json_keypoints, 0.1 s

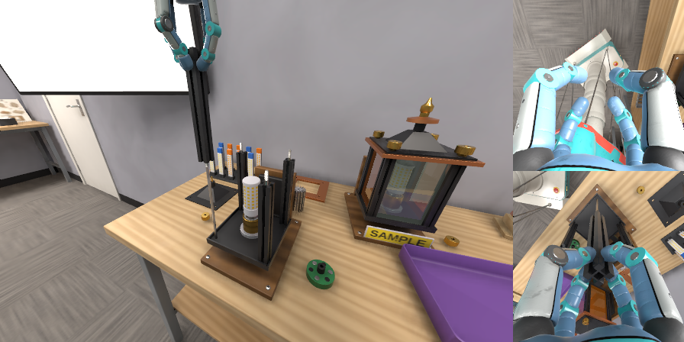R 471 43 1167, 1 0 -100, 83 -56 1, 11, tips 0 -12 122, 12 0 123, 0 12 123, -13 0 122. L 271 330 1142, -1 2 -100, 98 17 0, 35, tips 0 24 123, 24 0 123, 0 -25 123, -24 0 123. Base. Head -7 24. Camera 168 -11 1125, 91 -11 -41, -12 -99 0
{"right": {"points": [469.9, 42.9, 1286.9, 457.9, 51.5, 1166.8, 483.9, 33.9, 1167.0], "thumb": [0.0, -12.3, 121.8], "index": [12.3, 0.0, 122.7], "middle": [0.0, 12.4, 122.7], "ring": [-12.5, 0.0, 122.1]}, "left": {"points": [271.8, 327.5, 1261.9, 298.4, 334.6, 1141.9, 243.9, 325.0, 1142.0], "thumb": [0.0, 23.9, 123.0], "index": [24.4, 0.0, 122.7], "middle": [0.0, -24.8, 123.1], "ring": [-23.6, 0.0, 122.8]}, "base": [0.0, 0.0, 0.000], "head": [-0.123, 0.422]}

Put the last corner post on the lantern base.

{"right": {"points": [469.7, 43.1, 1272.6, 462.5, 48.5, 1152.5, 479.0, 37.3, 1152.7], "thumb": [0.0, 15.7, 99.7], "index": [-27.7, 1.0, 80.7], "middle": [0.0, -27.6, 81.7], "ring": [26.5, 1.0, 84.1]}, "left": {"points": [271.5, 327.5, 1262.0, 298.3, 334.6, 1142.0, 243.7, 325.0, 1142.1], "thumb": [0.0, 23.4, 122.6], "index": [24.5, 0.0, 122.7], "middle": [0.0, -25.5, 122.7], "ring": [-23.5, 0.0, 122.5]}, "head": [-0.122, 0.422]}
